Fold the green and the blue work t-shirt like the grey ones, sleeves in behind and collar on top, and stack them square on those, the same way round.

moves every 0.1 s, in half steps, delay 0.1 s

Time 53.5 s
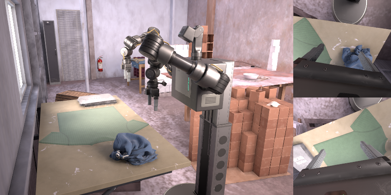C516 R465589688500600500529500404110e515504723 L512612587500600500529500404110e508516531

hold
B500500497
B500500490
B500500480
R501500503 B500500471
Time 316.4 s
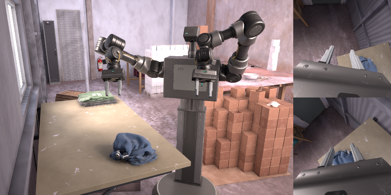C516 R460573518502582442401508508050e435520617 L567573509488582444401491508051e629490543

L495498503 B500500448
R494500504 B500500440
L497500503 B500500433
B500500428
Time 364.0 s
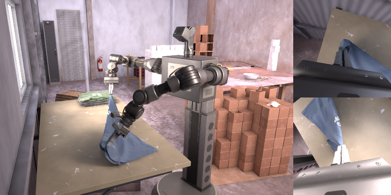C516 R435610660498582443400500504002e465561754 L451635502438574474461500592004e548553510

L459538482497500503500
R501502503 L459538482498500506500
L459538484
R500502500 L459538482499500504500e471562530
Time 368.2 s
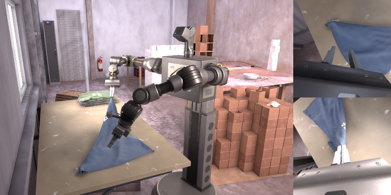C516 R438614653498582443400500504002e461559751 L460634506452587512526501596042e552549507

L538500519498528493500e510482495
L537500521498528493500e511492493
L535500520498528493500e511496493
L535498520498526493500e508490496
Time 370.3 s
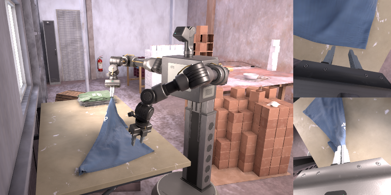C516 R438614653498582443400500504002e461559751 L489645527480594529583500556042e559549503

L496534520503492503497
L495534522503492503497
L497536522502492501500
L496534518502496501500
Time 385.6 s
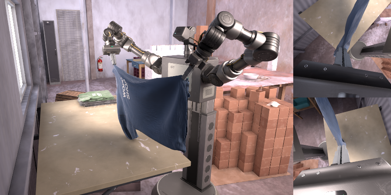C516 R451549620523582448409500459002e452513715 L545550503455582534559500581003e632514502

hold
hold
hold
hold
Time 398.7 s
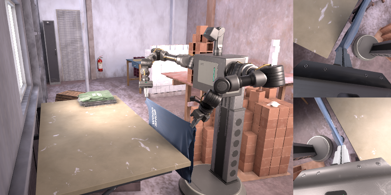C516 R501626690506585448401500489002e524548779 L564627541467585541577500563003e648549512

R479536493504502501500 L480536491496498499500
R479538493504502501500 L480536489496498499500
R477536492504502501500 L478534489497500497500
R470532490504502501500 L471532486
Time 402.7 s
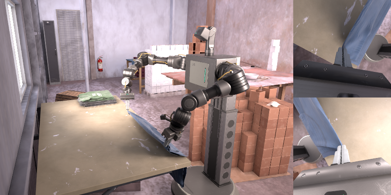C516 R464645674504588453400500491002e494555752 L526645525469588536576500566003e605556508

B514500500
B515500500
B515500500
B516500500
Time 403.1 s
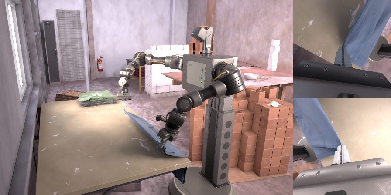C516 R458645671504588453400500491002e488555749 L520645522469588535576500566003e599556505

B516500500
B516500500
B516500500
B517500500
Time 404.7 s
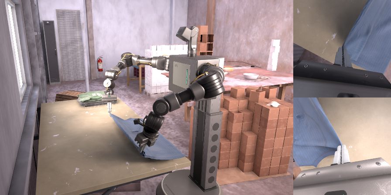C516 R430645659504588453400500491002e460555737 L493645510469588535575500566003e571556494

B517500500
B517500500
B517500500
B516500500
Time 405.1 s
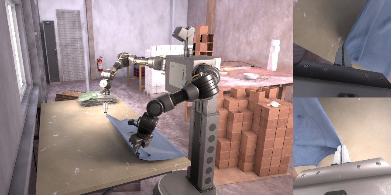C516 R423645656504588453400500491002e453555734 L486645507469588535575500566003e564556491

B516500500
B516500500
B516500500
B515500500
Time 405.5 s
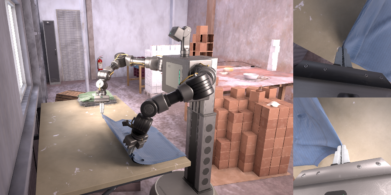C516 R417645653504588453400500491002e447555731 L480645505469588535575500566003e558556488

B515500500
B514500500
B514500500
B514500500
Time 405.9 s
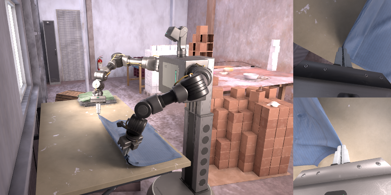C516 R411645651504588453400500491002e441555729 L474645502469588535575500566003e552556485

B514500500
B513500500
B513500500
B512500500
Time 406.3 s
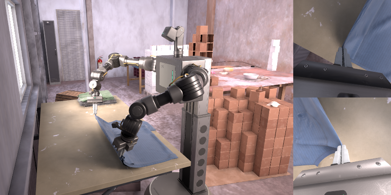C516 R405645648504588453400500491002e436555727 L468645500469588535575500566003e547556483

B511500500
B511500500
B511500500
B510500500
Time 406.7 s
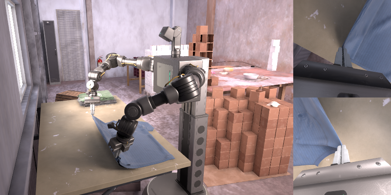C516 R401645646504588453400500491002e431555725 L464645498469588535575500566003e542556481

B509500500
B509500500
B508500500
B508500500
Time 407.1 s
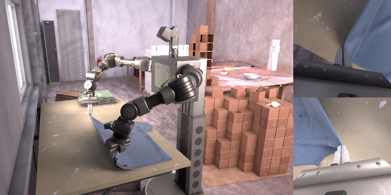C516 R397645645504588453400500491002e428555723 L460645496469588535575500566003e539556479

B507500500
B506500500
B506500500
B505500500
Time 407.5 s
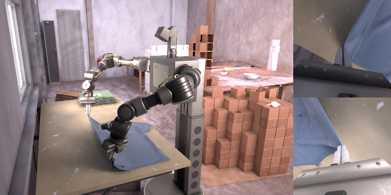C516 R395645644504588453400500491002e425555722 L457645495469588535575500566003e536556478

B504500500
B504500500
B504500500
hold
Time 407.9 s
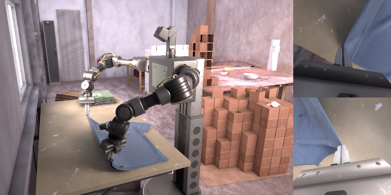C516 R393645643504588453400500491002e423555721 L456645494469588535575500566003e534556478

B501500500
hold
hold
hold
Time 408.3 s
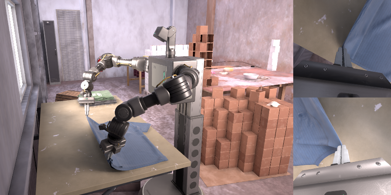C516 R393645643504588453400500491002e423555721 L456645494469588535575500566003e534556477

R500500500 L500500500
hold
R498502499 L498502499
R491508497 L491508495
R485514495501500503500 L485514493497500501500
R481516494 L482516492
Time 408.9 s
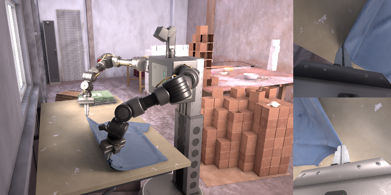C516 R392646642504588453400500491002e422556719 L454647494469588535575500566003e532557478

R481516494501500504500 L482516492497500501500
R481516494 L482516492
R483516494 L484516492497500501500
R481516494499502502500 L484516491497500503500
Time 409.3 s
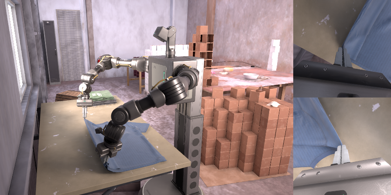C516 R388650641503589454400498491002e421558716 L450650492469589534575502566003e528559480

R481516494501502504500 L482514492
R483514494 L484514492
R485514495501500503500 L485514493497500501500
R487516496501500503500 L487514494
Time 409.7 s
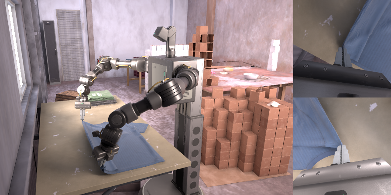C516 R384654639501589454400496491002e420560712 L446654490468589533576503565003e524562481

R487516496503500503500 L487514494496500501500
R485514495 L485516493
R485514493501502503500 L485516493497500501500
R485516495501502504500 L485516493497500501500
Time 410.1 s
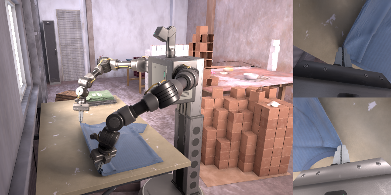C516 R381657638500589455401495491002e419563709 L443657489467589531576505565003e520564483

R485514495 L487514494496500501500
R485514495503500503500 L485514495
R484516492503500503500 L481514494497498501500
R484516491 L481516494497498501500
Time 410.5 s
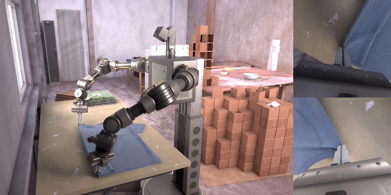C516 R378660636497590456401493491002e418565704 L440660488467590529576507565003e516567485

R486514491501500503500 L485514495496500501500
R491506497 L493508496
hold
L500500500
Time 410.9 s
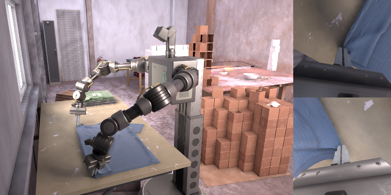C516 R375663635497590456401492491002e418566702 L437663487466590528575508565003e514568487

hold
hold
R494500498500502500510 L494498498500500500510
R491498497500502500520 L491496495500500500519
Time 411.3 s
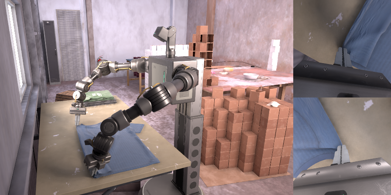C516 R375663635496590456401492492002e418567702 L437663487466590528575508565003e514568487

R489498496 L489496494
R491496495502500501515 L489496496500500500518
R491496495 L491494497
R489494496500500500504 L491494497499500502504
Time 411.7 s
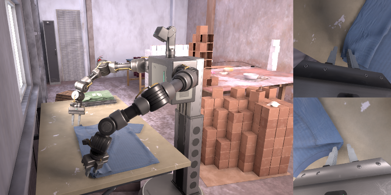C516 R372662634496590457401492492030e417566699 L435662486466590528575508565030e511568488

R489488496 L489488494
R489480496 L487482494
R489468501 L492468491
R492456506500500500504 L499456491501500498504
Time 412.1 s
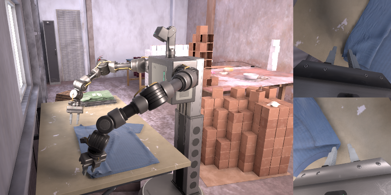C516 R370658633496590457401492492034e417564698 L432658484466590528575509565034e510566489

R506446506502500501500 L511446497
R523442506504500501500 L523444508497500497500
R530442506504502501500 L528442511
R532446504504500499500 L528444511497500497500
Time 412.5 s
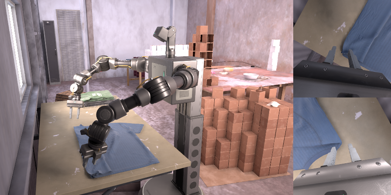C516 R373646635495591459401491492038e418555704 L436646485467591526575508565038e515557486

R547462505505500497500 L531462514497500495500
R561480501507498498500 L535484516498500493503
R570490500508498496500 L539494517498500493500
R570488498508498496500e506474513 L539492517498500493500
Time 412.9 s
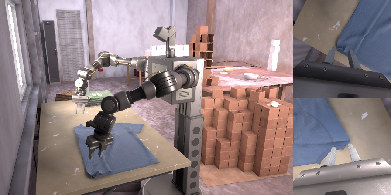C516 R385640635497593463401493491038e420549709 L443640488471593524575507565041e522551483

R571488500508500496500 L539492515498500493500
R570488500506498496500 L539492517498500493500
R570490500506498496500 L539492517498500493500
R570490500508498496500 L538492519498500493500
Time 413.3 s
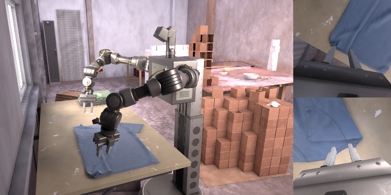C516 R401637635499595467401496490038e421545711 L452639492475594523576504565041e527548481

R570488500508498496500 L539492517498500493500
R570488500508498496500 L539494517500500494500
R571488500508500496500 L539494515500500494500
R570490500508500496500e500480487 L539492517498500493500
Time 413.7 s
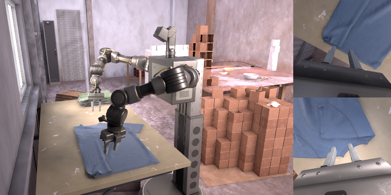C516 R416635635501596473401499489038e421542710 L460637496480595522576501565041e532546479

R566500497507498498500e497484478 L540498519497500495500
R566510492506498500500e494494468 L544506521497500497500e531508489
R567516488506498500500e492502461 L546510519497500497500e531514489
R567516488506498500500e492502455 L546510519
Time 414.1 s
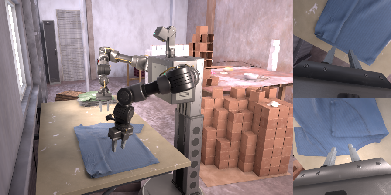C516 R431636634502597478401499488038e420540704 L470638500483597519576501566041e539547477

R566516490506500500500e492502449 L546508521499500497500
R566516490506500500500e492502442 L545508523497500497500
R566516490506498500500e493504437 L546508521497500497500
R566516490506498500500e495504431 L546510521497502497500
